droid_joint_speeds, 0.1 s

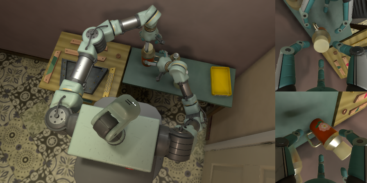R joints 25 22 -28 110 68 -90 17, 535 -75 118, 47 52 -72, 48 53 70, 107, tips 0 -61 147, 53 31 146, -53 31 146. L joints 87 2 -88 59 -129 109 -161, 587 -19 217, 0 0 -100, -100 5 0, 70, tips 0 43 146, 37 -22 147, -37 -22 147. Torso joints 350. Base. Camera -32 -98 1238, 30 8 -95, 20 -98 -1

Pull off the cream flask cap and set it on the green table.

[0.00, 0.00, 0.00, 0.00, 0.00, 0.00, 0.00, 0.25, 0.000, 0.000, 0.000, 0.000, 0.000, 0.000, 0.000, 0.000, 0.000, 0.00, 0.00, 0.00, 0.00, 0.00, 0.00, 0.00, 0.50, 0.000, 0.000, 0.000, 0.000, 0.000, 0.000, 0.000, 0.000, 0.000, 0.000, 0.000, 0.000, 0.00]
